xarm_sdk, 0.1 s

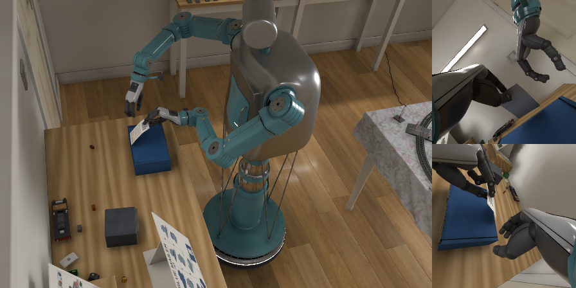R 502 -227 136, 0 0 -100, 68 74 0, 30, tips 15 24 124, 21 69 125, 4 69 125. L 473 -115 158, 85 -4 -53, -53 3 -85, 0, tips 16 -43 124, 17 -54 125, 6 -45 65. Base. Camera 689 1256 1453, -25 -66 -71, -95 29 7
right.set_servo_cartesian([501.6, -227.0, 136.5, -179.8, 0.0, 137.3])
right.set_gripper_position(266)
right.move_thumb(14.8, 24.2, 124.2)
right.move_index(21.4, 69.3, 125.0)
right.move_middle(4.0, 69.2, 124.9)
left.set_servo_cartesian([473.4, -114.7, 157.6, -121.9, 0.3, -92.8])
left.set_gripper_position(0)
left.move_thumb(16.0, -42.9, 123.9)
left.move_index(16.8, -54.4, 125.2)
left.move_middle(6.2, -45.0, 64.6)
base.move(0.0, 0.0, 0.0)

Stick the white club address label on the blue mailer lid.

right.set_servo_cartesian([502.8, -208.3, 134.5, -179.8, 0.0, 138.8])
right.set_gripper_position(262)
right.move_thumb(14.6, 24.6, 124.3)
right.move_index(21.3, 69.4, 124.9)
right.move_middle(4.0, 69.5, 125.0)
left.set_servo_cartesian([467.2, -114.6, 151.8, -121.4, 0.2, -92.8])
left.move_thumb(17.2, -46.8, 122.6)
left.move_index(17.0, -49.7, 123.4)
left.move_middle(6.2, -44.4, 65.1)
